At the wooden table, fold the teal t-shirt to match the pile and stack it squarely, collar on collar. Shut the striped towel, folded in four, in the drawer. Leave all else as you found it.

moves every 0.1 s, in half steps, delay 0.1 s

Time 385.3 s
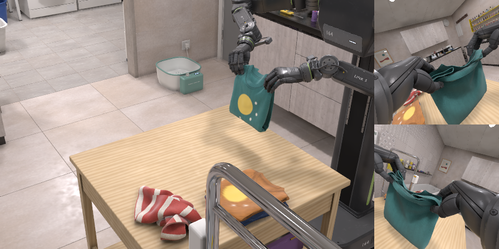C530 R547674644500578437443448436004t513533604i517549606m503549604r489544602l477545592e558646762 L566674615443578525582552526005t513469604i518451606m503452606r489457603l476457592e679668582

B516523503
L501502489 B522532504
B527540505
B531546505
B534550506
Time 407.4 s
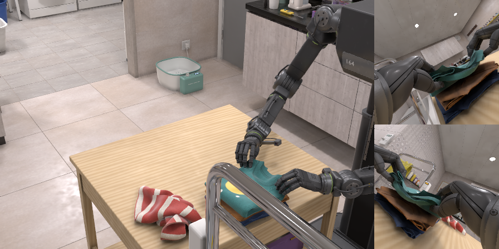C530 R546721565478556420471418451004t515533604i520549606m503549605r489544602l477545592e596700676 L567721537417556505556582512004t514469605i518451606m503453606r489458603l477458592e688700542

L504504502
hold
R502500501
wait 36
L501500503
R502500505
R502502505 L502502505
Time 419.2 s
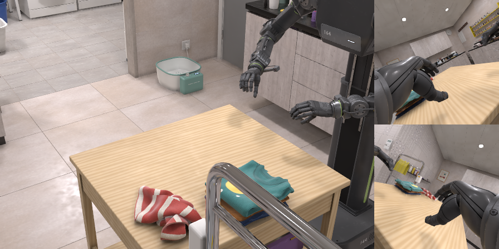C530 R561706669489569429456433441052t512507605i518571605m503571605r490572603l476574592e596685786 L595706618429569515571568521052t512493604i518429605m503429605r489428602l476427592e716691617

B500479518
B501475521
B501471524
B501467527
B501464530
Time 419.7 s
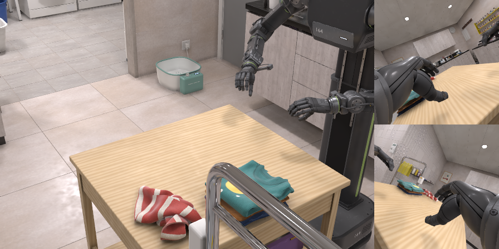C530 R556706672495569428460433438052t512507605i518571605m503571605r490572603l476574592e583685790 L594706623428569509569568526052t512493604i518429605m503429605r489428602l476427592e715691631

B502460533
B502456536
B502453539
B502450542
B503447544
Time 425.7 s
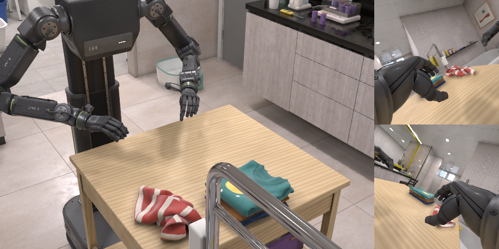C530 R441706588571569488558433454052t512507605i518571605m503571605r490572603l476574592e326685627 L493706622484569430481568571052t512493604i518429605m503429605r489428602l476427592e498691744

hold
hold
B506500502
B515500505
B520500507
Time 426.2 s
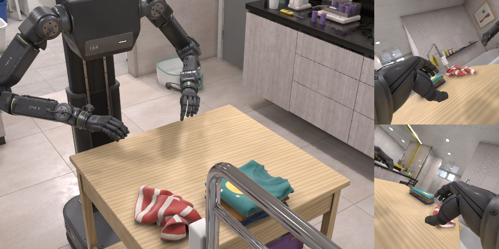C530 R442706588571569488558432455052t512507605i518571605m503571605r490572603l476574592e327685626 L494706621484569430481568571052t512493604i518429605m503429605r489428602l476427592e499691743

B516500505
hold
hold
hold
hold
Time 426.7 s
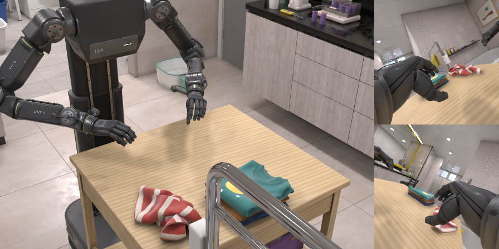C530 R447706583571569489559433455052t512507605i518571605m503571605r490572603l476574592e331685620 L499706617485569430480567571052t512493604i518429605m503429605r489428602l476427592e501691739

hold
hold
hold
hold
hold
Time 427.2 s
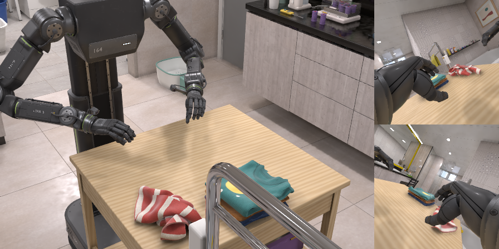C530 R447706583571569489559433455052t512507605i518571605m503571605r490572603l476574592e331685620 L499706617485569430480568571052t512493604i518429605m503429605r489428602l476427592e501691739

R499504502 L499504502
R500518500e501518498 L500518500e501518498
R500536500e500536500 L500536500e500536500
R499552502e499552502 L499552502e500550500
R499560502e501558503 L499560502e500556500
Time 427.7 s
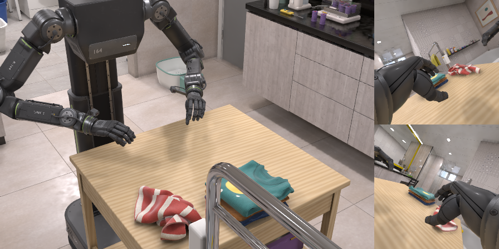C530 R447708583571569489559432455052t512507605i518571605m503571605r490572603l476574592e331687620 L499708617485569429480568571052t512493604i518429605m503429605r489428602l476427592e501693739

R499558502e501558503 L498558504e500558500
R499548502e499554497 L499548502e500556500
R499530502e497536496 L499530502e500540500
hold
hold
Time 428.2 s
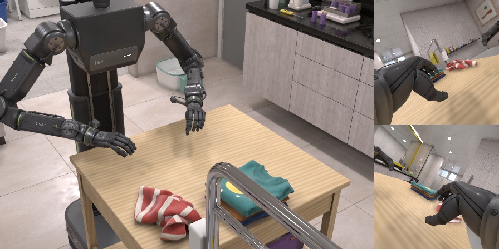C530 R447719583571569489559433455052t512507605i518571605m503571605r490572603l476574592e331698620 L499719617485569429480568571052t512493604i518429605m503429605r489428602l476427592e501704739

hold
hold
hold
R503496495498498504500 L496500495
R505492487499496506500l500499500 L493500492501500498500t500499500m500501500r500501500
R507488479497494510500l500501500 L490500485500500496500
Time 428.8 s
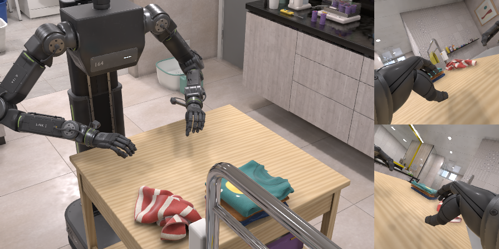C530 R447719583571570489559433456052t512507605i518571605m503571605r490572603l476574592e331698619 L499720617485569429480568571052t512493604i518429605m503429605r489428602l476427592e501705739

R508484472497492514500r500499500l500499500 L488498480t500498500i500501500l501501500
R511482467495490518500t500505500i500497500m500499500 L483500476500500496500t500499500
R511480463494488520500t500501500i500499500 L483500473501500494500r500501500l500501500
R513480457492486520500t500505500i500497500m500498500 L480500469501498494500t500499500i500501500m500501500l500501500
R515478454490484524500t500499500i499500500m501500500r500499500l500499500 L479500466499498493500i500502500m500502500r500502500l500501500
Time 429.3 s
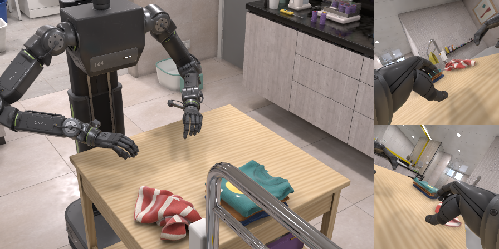C530 R450717577564577491569438462048t512510605i518570605m503571605r490571603l477573592e333690606 L496720612487570430482568571050t512492604i518430605m503429605r489429602l477428592e499708734

R517480450489484526500t500499500i500499500m500499500 L477500463499498493500t500495500i500503500m500501500l500501500
R516480448486482527500t500499500r500498500l500499500 L476500460500500491500t500498500i500502500m500502500r500502500l500501500
R519482447483480527500m500499500 L474500459500500491500t500495500i500503500l500501500
R521482443481478528500t500501500i500499500m500498500l500499500 L472500458500500491500t500500501i500501500m500502500l500501500
R524484445478476529500t501505500i500497500m500499500 L472500458500498491500t500501500l500501500
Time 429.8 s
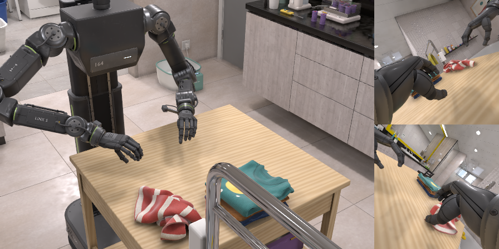C530 R453714567551586491583449477047t512510605i518569605m503569605r490569603l477571592e339673589 L491720604492571430485569571042t512487604i518433605m503432605r489432602l477430592e493713726

R527486444478474529500t500501500i500498500m500498500r500499500 L471500456500498491500t500501500r500501500l500501500
R530490448476474528500t500504500i500498500l500499500 L470500455500498491500m500501500
R529492445473474526500t500500499m500498500r500498500 L471500456500498491500t500499500r500502500l500501500
R527494444471474525500l500498500 L470502457499498493500t501494500i500503500m500502500
R524494441466474525500m500498500r500498500 L470500457499498493500t500499500i500500501m501500500l500501500
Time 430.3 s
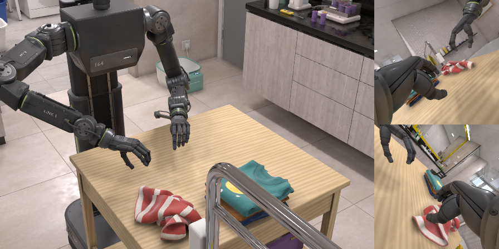C530 R460713557537592486593463500041t513513604i518566605m503567605r490568603l477569592e355649576 L486721595497571430488569571042t512488605i518433605m503433605r489433602l477431592e486718717

R522496441466472525500m500499500e630388498 L470500459499498493500t500495499i500503500m500502499
R522500446467472523500t500500501e602436504 L471502460500498491500t500501500i499500500m500501500r500501500l500501500
R521504455469472520500t500505500i500497500m500499500l500499500e577472504 L472500463499498493500
R523508460471472516500t500502500i500498500r500499500e564496502 L473502465499498493500
R522510466472472515500t500506500i500497500m500498500l500499500e551506502 L474502468499498493500
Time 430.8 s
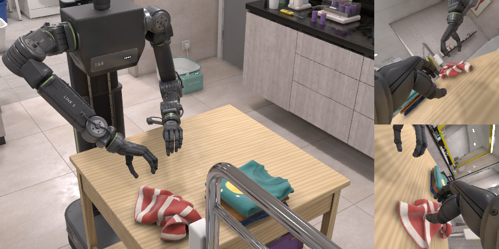C530 R464713546528592473595477523040t513513604i518565605m503566605r490566603l477568592e378629574 L481721587501571430491570571038t513485604i517435605m503435605r489434602l477432592e479720708

R520512470476474512500t500499500i500499500m501500500r500498500e546512502 L476502469i501500500
R518512474477478510500t500499500m500499500l500499500e540516501 L478500473498498495500
R517510475479480509500e535514502 L481500476l500501500
R515510481481482506500 L484500483500500496500
R513508484484484505500 L487500486500500496500
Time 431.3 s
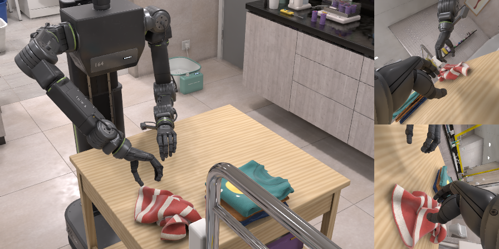C530 R468716539526589462590492543036t513515604i518563605m503564605r490564603l477566592e387631574 L476722580505571430493571570039t513486605i518435605m503435605r489434602l477433592e473721701

L491500491
hold
R502500501
hold
hold
hold
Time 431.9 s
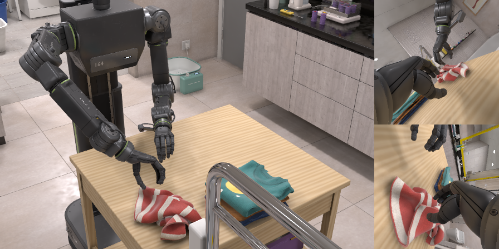C530 R470717537527587459587496548036t513515604i518563605m503564605r490564603l477566592e390633574 L475722578507571430494571570039t513486605i518435605m503435605r489434602l477433592e471721699

hold
R502500501499498502500
R504504500499494502500
R509508500498492504500e518516500
R512512499495490504500e521522500
R513516498495490504500e517524502
R513518498495490504500e521526502
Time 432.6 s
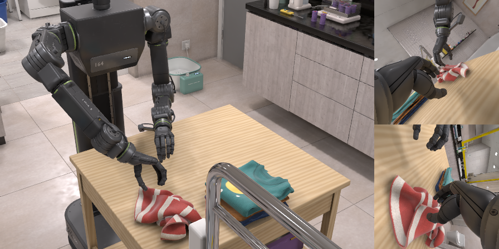C530 R471718536527587459586497552036t513515604i518563605m503564605r490564603l477566592e392634574 L475722578507571430494571570039t513486605i518435605m503435605r489434602l477433592e471721699

R513520498497492505500e524530501
R512522495498494504500
R508524493
R506526492
R506524492498498499500e509538500
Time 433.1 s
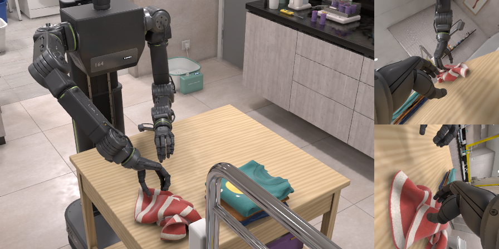C530 R473723535527587459583501556036t513515604i518563605m503564605r490564603l477566592e396640575 L475722578507571430494571570039t513486605i518435605m503435605r489434602l477433592e471721699

R505522494e508536502
R505518496e506534501
R504514497e506528501
R501508498e504518502
Re504510502
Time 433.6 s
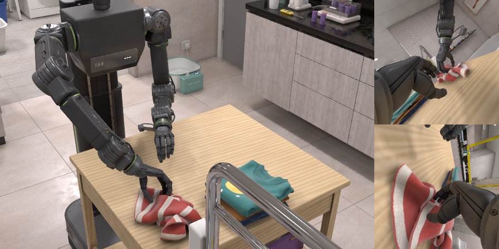C530 R474727533528587459582501557036t513515604i518563605m503564605r490564603l477566592e397646575 L475722578507571430494571570039t513486605i518435605m503435605r489434602l477433592e471721699

hold
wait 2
Rt500501500i500499500r500498499l500497500
Rt500506500i500496500m500498500
Rt500502500i500498500r500498500l500500499e501510498
Rt500504500i500497500l500499500
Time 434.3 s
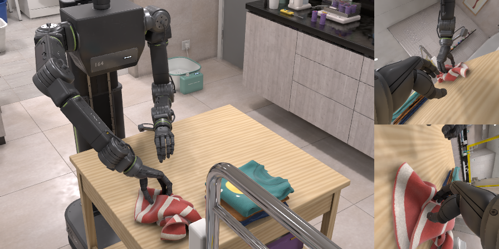C530 R474728533528587458582501557032t513518604i518561605m503563605r490562602l476564592e397647575 L475722578507571430494571570039t513486605i518435605m503435605r489434602l477433592e471721699

R499500502t501510498i500494499m500497499r500497500l500497500
Rt500499500i500499500m500499500
Rt500505499i500496499m500498500r500493500l500493500
Rt499497501i500502500r500499500l500499500
Rt500500501i500499501r500499500l501499500
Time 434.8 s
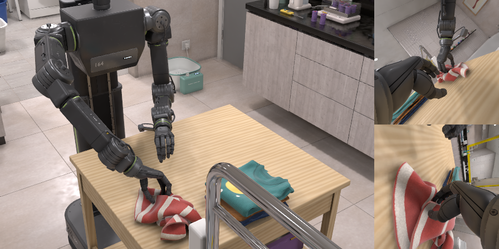C530 R475728533528587459582501557023t513522604i518557605m503560605r490557602l476559592e397648575 L475722578507571430494571570039t513486605i518435605m503435605r489434602l477433592e471721699

Rt500500501i500500501r500497500l501497500e496510500
Rt501510498i500494499m500498500
Rt502519494i500489497m500494499r500495500l500495500
R499498502t501515495i500491497
Rt500505499i500497500r500497500l500497500
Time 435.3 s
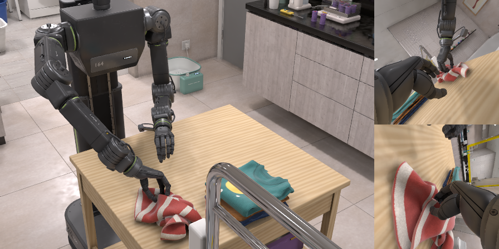C530 R474728533528587458582501557007t514534601i518550604m503556604r490553602l477555592e396648575 L475722578507571430494571570039t513486605i518435605m503435605r489434602l477433592e471721699

Rt499498501m500499500r500497500l500497500
Rt499497502i500500501
Rt499497501
Rt500495501i500502500m500500501r500502500l500502500
Rt500495501i500501500m500502501r500501500l500501500e500508500
Rt500503500i500498500m500500501r500498500l500498500
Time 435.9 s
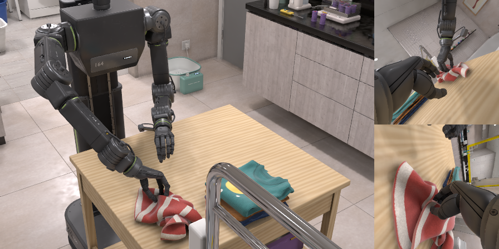C530 R474728533528587458582501557009t513530603i518550605m503554604r490550602l477552592e396649575 L475722578507571430494571570039t513486605i518435605m503435605r489434602l477433592e471721699

Rt501511497i499494498m500498499
Rt502518493i499490496m500496498
Rt501512496i500493498r500498500l500498500
Rt501507498i500495499m500499500
Rt501512496i500492498m500498500
R496500503t501514494i499491497m500496499r500499500l500499500e496510500
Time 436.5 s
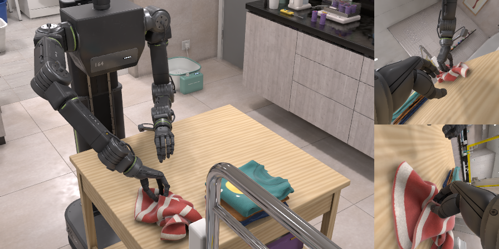C530 R474728533528587459582501557003t513534603i518548605m503552604r490548602l477549592e395649575 L475722578507571430494571570039t513486605i518435605m503435605r489434602l477433592e471721699

Rt501515494i499490497r500498500e496510500
Ri499490496m500496499l500499500
R499498502t502515493l500499500
Rt502516493i500489496r500498500l500498500
Rm501496499
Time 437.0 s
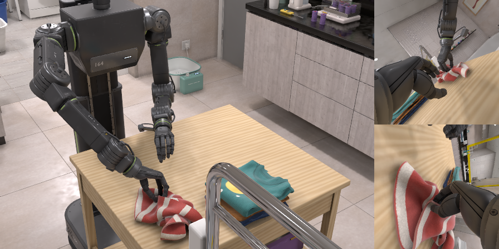C530 R474728533528587459582501557002t513535603i517548605m503550604r490546602l477547592e394650574 L475722578507571430494571570039t513486605i518435605m503435605r489434602l477433592e471721699

hold
hold
Ri499488496
hold
R501496503t502517493l500499500
Rm500496499r500499500
Rt502518492
Ri500488495r500498500l500499500
Rm500496498
Rt502518492
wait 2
R496492503
R494484499
R488476496
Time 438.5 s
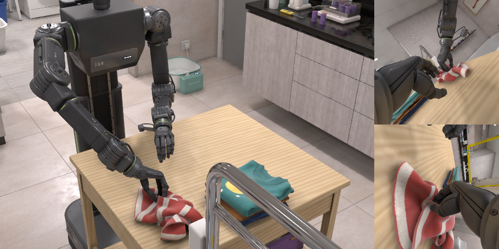C530 R474728533528587459582501557001t514534604i518547606m504549604r490543603l476545592e394650574 L475722578507571430494571570039t513486605i518435605m503435605r489434602l477433592e471721699

R485470494
R481468492e480486496
R478466491e473490495
R474466489502502501500
R473468488503502499500
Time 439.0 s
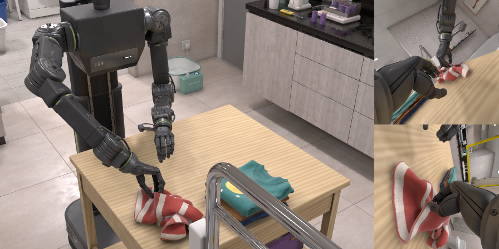C530 R471723531528587458582501557001t514535604i518547606m504549604r490543603l476545592e390646574 L475722578507571430494571570039t513486605i518435605m503435605r489434602l477433592e471721699

R471470487506506497500
R471470487509508496500
R468472488513510493500
R468476488514512491500
R468480488515514490500
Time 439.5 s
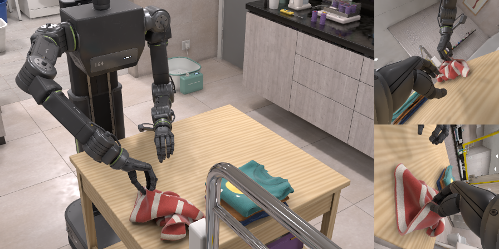C530 R466717529528588461584498554001t514535604i518547606m504549604r490543603l476545592e384644573 L475722578507571430494571570039t513486605i518435605m503435605r489434602l477433592e471721699

R470482489515516488500
R471486491515516488500
R474490493515514488500
R479494493513512489500
R482496495509510491500 L501498503
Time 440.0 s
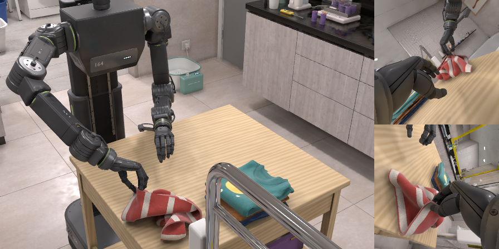C530 R460714526531589468589485544000t513535603i518547606m504548604r490543603l476545592e377644572 L475722578507571430494571570039t513486605i518435605m503435605r489434602l477433592e471721699

R488496496505508494500
hold
hold
hold
hold
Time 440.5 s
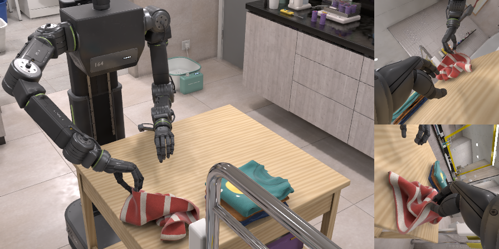C530 R457714525533589470590479538000t513535603i518547606m504548604r490543603l476545592e374646572 L475722578507571430494571570039t513486605i518435605m503435605r489434602l477433592e471721699

hold
Le530498498
R500498504 Le560492498
Le584486495
Le597478492
Le604472487
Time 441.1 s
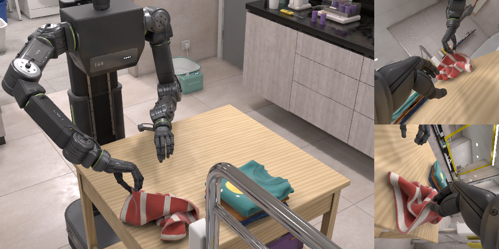C530 R457714525533589470590479538000t513535603i518547606m504548604r490543603l476545592e374646572 L475722578507571430494571571039t513486605i518435605m503435605r489434602l477433592e478720699

Le608464480
L501500503e609454474
Le611444466
Le608434457
Le603426450
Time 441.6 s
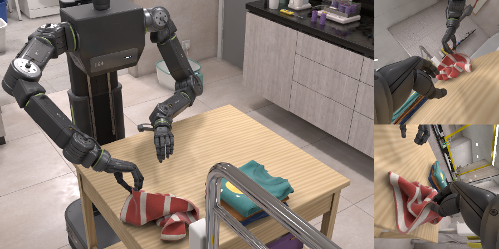C530 R457714525533589470590479538000t513535603i518547606m504548604r490543603l476545592e374646572 L475722578507571429494571570039t513486605i518435605m503435605r489434602l477433592e498713695

L503498504e595416444
L499500502501498503500e570428444
L491500495499494502500e533458454
L481502490500490500500
L471502482498486499500
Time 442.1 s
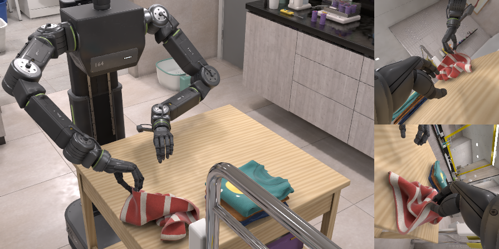C530 R458714525533589470590479538000t513535603i518547606m504548604r490543603l476545592e374646572 L474722578508570429492571570039t513486605i518435605m503435605r489434602l477433592e514700686

L463504476498484499500
L457506471496480498500
L452508466496480500500
L450510462496480500500
L451512461494482499500e427516450
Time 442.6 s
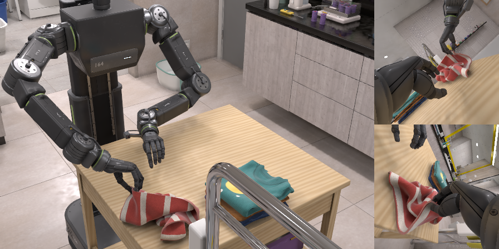C530 R457714525533589470590479538000t513535603i518547606m504548604r490543603l476545592e374646572 L467724572517569429484573567039t513486605i518435605m503435605r489434602l477433592e505704678

L452514459494486499500e428508448
L455516456493490496500
L458518455492494498500
L462520455
L468522454494500499500e448488452
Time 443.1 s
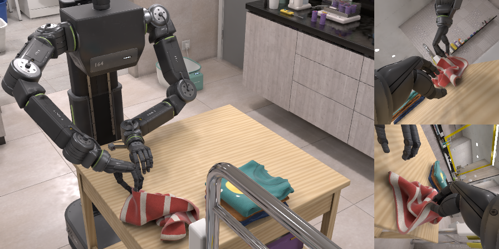C530 R457714525533589470590479538000t513535603i518547606m504548604r490543603l476545592e374646572 L458727562524565428480576562039t513486605i518435605m503435605r489434602l477433592e491706669

L479518455495500497500e462478448
R501498503 L491514457e475470449
L502508462e487468452
L508504468e494470461
L509500478e497476471
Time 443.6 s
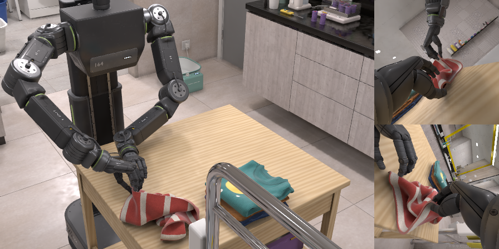C530 R457714525533589470590479538000t513535603i518547606m504548604r490543603l476545592e374646572 L455731553525563426481578560039t513486605i518435605m503435605r489434602l477433592e484702660

hold
hold
L502498501
hold
hold
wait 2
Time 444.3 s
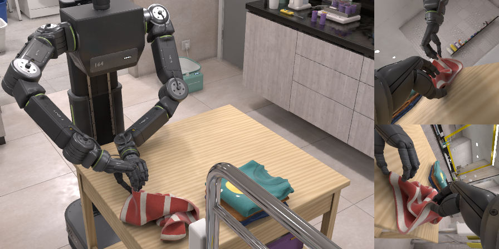C530 R457714525533589470590479538000t513535603i518547606m504548604r490543603l476545592e374646572 L456731551524563426481578560039t513486605i518435605m503435605r489434602l477433592e483699656

hold
L503498504
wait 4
L500496500
L499496497
L498496495
L498498495
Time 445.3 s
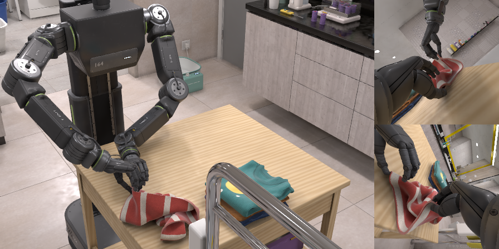C530 R457714525533589470590479538000t513535603i518547606m504548604r490543603l476545592e374646572 L456731550524563426481578560039t513486605i518435605m503435605r489434602l477433592e483699656

L499498493
L500496491
L503496490
L506496489
L506496489
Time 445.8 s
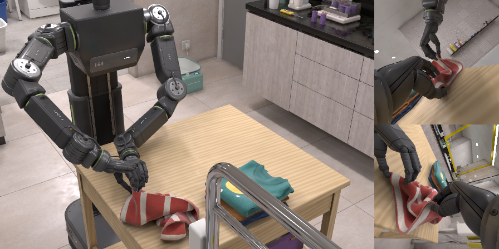C530 R457714525533589470590479538000t513535603i518547606m504548604r490543603l476545592e374646572 L456730548524563426481578560039t513486605i518435605m503435605r489434602l477433592e482698655

L506498492
L505498494
L505498496
hold
hold
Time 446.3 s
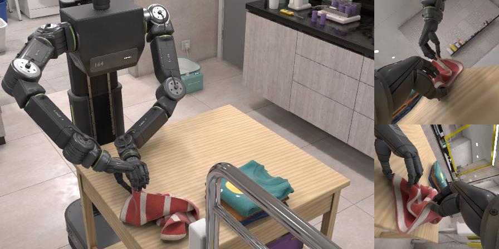C530 R457714525533589470590479538000t513535603i518547606m504548604r490543603l476545592e374646572 L457730546524563426481578560039t513486605i518435605m503435605r489434602l477433592e481697653

hold
hold
L501498498t500499500i500501500m500501500r500501500
L502498496t500498500i500502500m500502500r500502500l500502500
L501498494t500492499i500504500r500506500l500506500
L501500494t501484497i499508499m500504499r500506500
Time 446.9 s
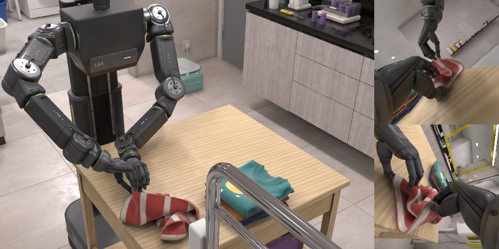C530 R457714525533589470590479538000t513535603i518547606m504548604r490543603l476545592e374646572 L457730545524563426481578560036t513485605i518436605m503436605r489436602l477435592e481697653

Lt502479495i499511498m500506499r500505500l500505500
L500502500t501483495i500510498m500507499r500504500l500504500
L501502503t501489496i500508498m500506499r500505500l500505500
L501504503t500494498m500506499r500505500l500505500
Lt500494498i500504499m500507498r500504500
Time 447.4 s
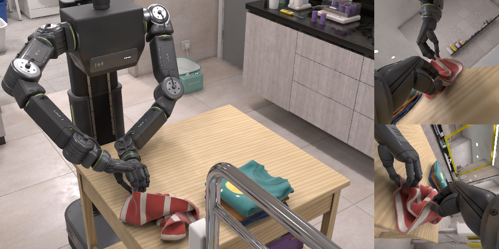C530 R457714525533589470590479538000t513535603i518547606m504548604r490543603l476545592e374646572 L457731544524563426481578560007t515465600i517449603m503441605r489444602l477443592e479697652

L501502503m501507498r500503500l500503500
L500502504t500493497i500504499m501507498
Lt500492497m501508498r500502500l500502500
L502502505i500504499
L501500507i500505499r500502500l500501500
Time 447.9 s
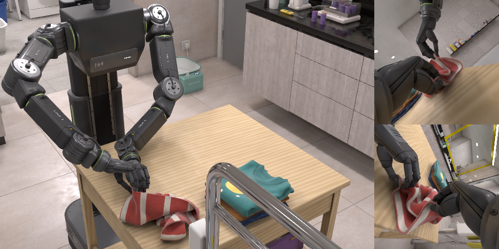C530 R457714525533589470590479538000t513535603i518547606m504548604r490543603l476545592e374646572 L457732544524563426481578560006t515465601i518450603m503442605r489449602l477447592e479697652

L501500507t500491497m500508498l500501500
L498500508
Li499505499m500509498r500501500l500501500
Lt499490496i499506498r500501500l500502500
Lt499489496m501509497r500502500
